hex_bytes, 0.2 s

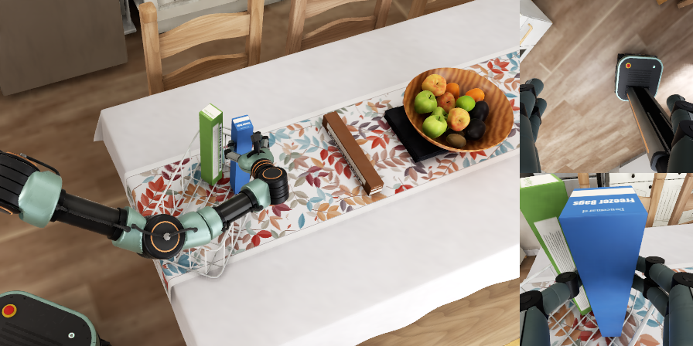R 26 1408 1095, -32 40 86, 94 0 35, 38, tips 0 -27 145, 12 29 146, -12 29 146. L -872 1217 1154, 0 100 0, 94 0 -35, 126, tips 0 75 145, 12 -74 147, -12 -74 147. Camera 1642, 4 82 58, 100 -5 0

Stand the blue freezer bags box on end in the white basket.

805803800800800800D0380077C83E800878827800872822800800800800800800000800800800800800800800800800
